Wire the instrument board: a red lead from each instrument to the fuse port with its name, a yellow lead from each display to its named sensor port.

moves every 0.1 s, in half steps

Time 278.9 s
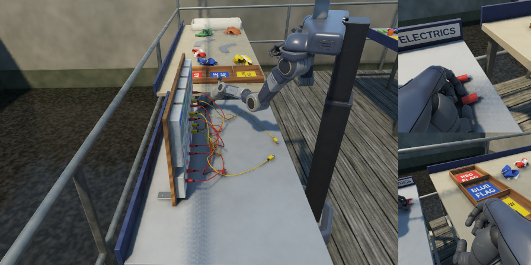C532 R616644699454579459431497572014t517526606i517568608m506543574r490540566l478539560e655662651 L502706662499584555600503496011t518471606i517434608m506457574r490460566l478461559e567656563

hold
Lt499501501i500500499
Lt499498501i500504499
Lt499496501i500505500
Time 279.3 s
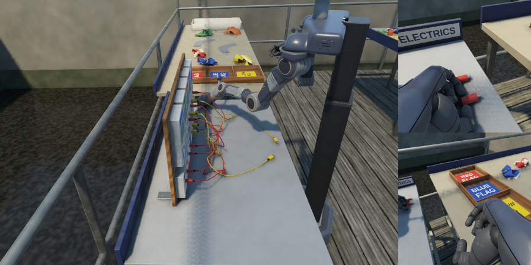C532 R616644699454579459431497572014t517526606i517568608m506543574r490540566l478539560e655662651 L502706662499584555600503496009t518471606i518436607m506457574r490460566l478461559e567656563

hold
Li500505500
Li501505500
Lt499498501i501505500
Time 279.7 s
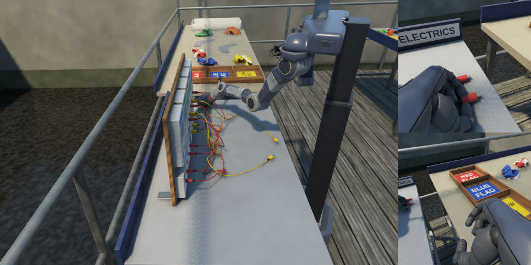C532 R616644699454579459431497572014t517526606i517568608m506543574r490540566l478539560e655662651 L502706662499584555600503496004t518468606i518441608m506457574r490460566l478461559e567656563

Lt499501500i500501499
Lt500495498i501506497m500500499r500500499
Lt500488494i502512493m500500497r500500497l501499498
Lt501483492i503516491
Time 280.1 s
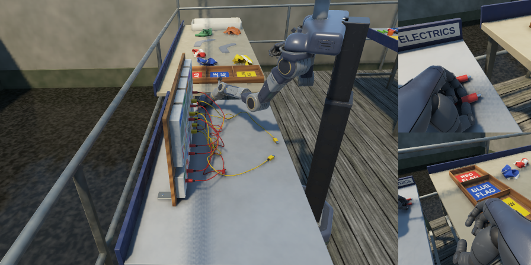C532 R616644699454579459431497572014t517526606i517568608m506543574r490540566l478539560e655662651 L502706662499584555600503496001t519466605i519443607m506457572r490460564l479460558e567656563

L500500496t501484492m500500497r500500497l501500497
L501482494t501484492m500500497r500500497l500500498
L501456492500498500500i503516490m500500497r500500497l500500498
L505428478502492501500t500488494i502513493m500500497r500500497l500500498
